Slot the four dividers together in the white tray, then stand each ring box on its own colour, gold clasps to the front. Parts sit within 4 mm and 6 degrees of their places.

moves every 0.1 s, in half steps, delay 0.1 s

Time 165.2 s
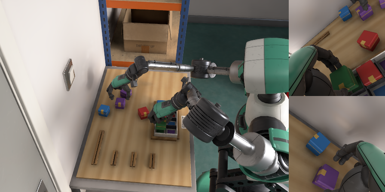C544 R472736491500600500401500511060t515509624i524584625m506584625r490540566l478539560e571715519 L519731450500600500600500492040t515482624i523427625m507427625r490458556l478458551e541641372

R498530501t500505500i500495500m500495500 L498518501
R500524500t500504500i500495500m500495500 L500520500e486520504
R500516500t500504500i500495500m500495500 L502528499e478532502
Rt500504500i500495500m500495500 L502534499e478534506
Rt500504500i500495500m500495500 L500534500e482530509
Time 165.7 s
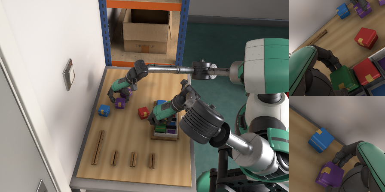C544 R471742491500600499401500511046t515515625i524576626m506576625r490540566l478539560e572717519 L519736450500600500600500492040t515482624i523427625m507427625r490458556l478458551e539645373

Rt500504500i500494500m500495500 L500528500e486524508
Rt500502500i500499500m500499500 L502516499e491514501
Rt500507499i500498499m500498499r500500499l501500499
Rt501512498i499497499m500497498r500500497l501500497
R502496499t501513498i499495499m500495498 L500498500
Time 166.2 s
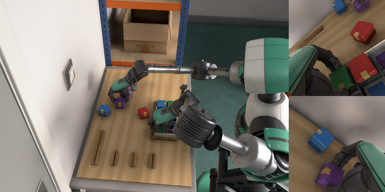C544 R471742491500600500401500511041t515517625i524573626m506573626r490540566l478539560e572717519 L520742450500600500600500492040t515482624i523427625m507427625r490458556l478458551e535650374

R502478499i499493499m500493498r500500497
R500458500r500500497l501500498
R500442500l501500498
R502440499t501512498r500500497l500500498
R500458500r499500497l500500498
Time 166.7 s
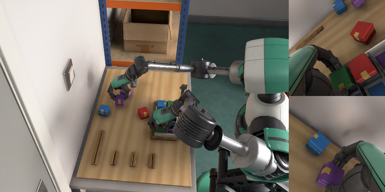C544 R471735491500600500401500511040t515518624i523573625m507573625r491540561l479539556e570714519 L519742450500600500600500492040t515482624i523427625m507427625r490458556l478458551e535650374

R500482500
Rr500501498l500501498
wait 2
Rr499501499l500501498
L500500500t500494499i500503499m500503499
L500502500t501500500i500501500m500501500
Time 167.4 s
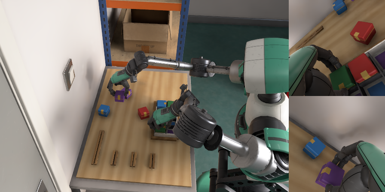C544 R471729491500600500401500511040t515518624i523573625m507573625r490541557l479541552e569712519 L520742450500600500600500492040t515482624i523427625m507427625r490458556l478458551e535650374

Rr500501499 Lt500501500i500499500m500499500
Lt500501500i500498500m500498500
R509498495500496500500 L500492500t500501500i500497500m500497500
R519496486500486500500 L500476500t500502500i500497500m500497500
R544492468500466500500e523506526 L498464492501502502500t500508500i500491500m500491500r500500503l500501503
